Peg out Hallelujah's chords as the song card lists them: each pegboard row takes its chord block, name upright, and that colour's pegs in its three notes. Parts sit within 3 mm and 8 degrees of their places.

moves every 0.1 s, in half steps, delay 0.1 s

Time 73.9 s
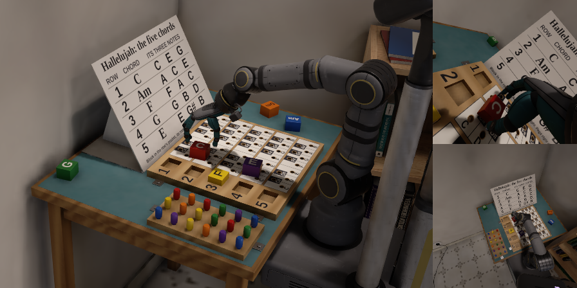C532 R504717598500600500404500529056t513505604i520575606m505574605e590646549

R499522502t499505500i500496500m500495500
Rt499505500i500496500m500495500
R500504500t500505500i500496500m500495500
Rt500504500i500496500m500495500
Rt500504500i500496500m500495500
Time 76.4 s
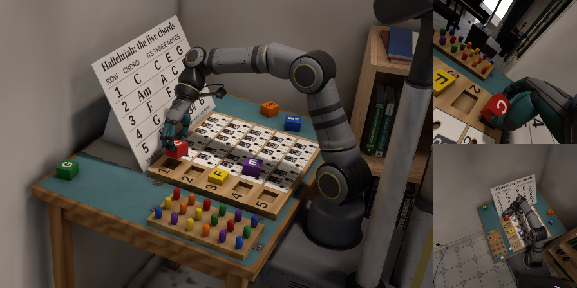C532 R488715588504598483446488417039t513514604i520565605m506565605e565655579

R485528490497480501500
hold
hold
hold
hold
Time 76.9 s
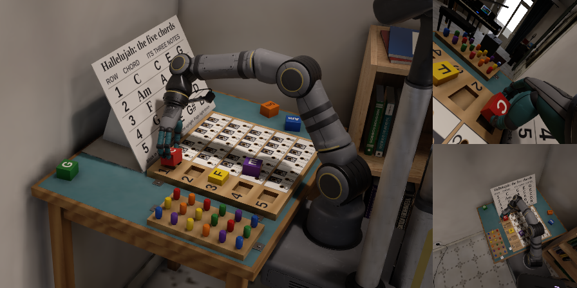C532 R485719586506598482457486411039t513514604i520565605m506565605e558660583

R499500502
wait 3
R501504498501500506500
R501508496502498508500
R501510496502498508500
R499510497
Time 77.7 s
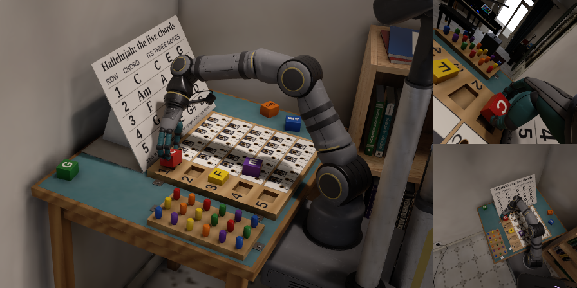C532 R485720585504598482458485410039t513514604i520565605m506565605e558660583

R497506505501498503500
R496504509
R496502509503500502500
R498502506508500503500
R501504498517500507500
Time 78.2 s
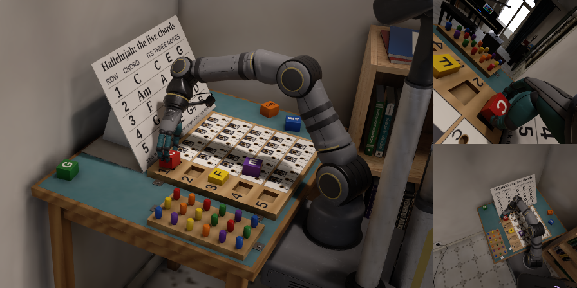C532 R484721586502599483459485410039t513514604i520565605m506565605e558660584

R505508493522500510500
R505512489527500511500
R505516489525500510500
R503518492518500505500
R502520494t500517497i500493499m499492498
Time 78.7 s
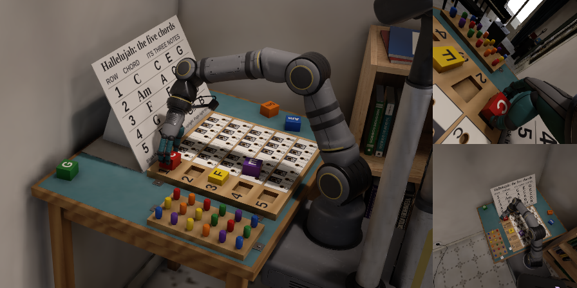C532 R485723586496600499459497409039t513513604i520565605m506564605e562656579

hold
hold
Ri500495500m500494500
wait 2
R499498497t502527494i499491499m500491498
R500488500500500500500t503528493i499490498m500490497
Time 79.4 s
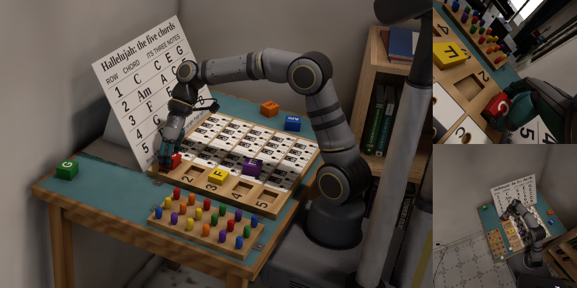C532 R485724585495600501459499409040t512511604i520564605m505563605e563655577

R500478500
R501474503
R501478503
hold
Rt502525494i499487498m499487496
